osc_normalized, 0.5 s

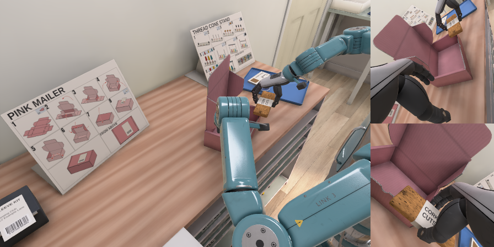R 460 -104 116, 0 0 -100, 96 27 0, 50, tips 15 14 124, 21 79 125, 4 79 125. L 439 212 153, 0 0 -100, -68 73 0, 73, tips 15 -3 124, 21 -90 125, 4 -90 125. Base. Camera 157 703 698, 51 -56 -65, -74 -67 0

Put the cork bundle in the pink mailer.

[0.071, 0.663, -0.014, 0.004, -0.005, -0.036, 0.26, 0.000, 0.000, 0.000, 0.000, 0.000, 0.000, 0.000, 0.000, 0.000, 0.000, 0.000, 0.000, 0.000, 0.000, 0.000, -0.51, 0.000, 0.000, 0.000, 0.000, 0.000, 0.000, 0.000, 0.000, 0.000, 0.000, 0.000, 0.000]
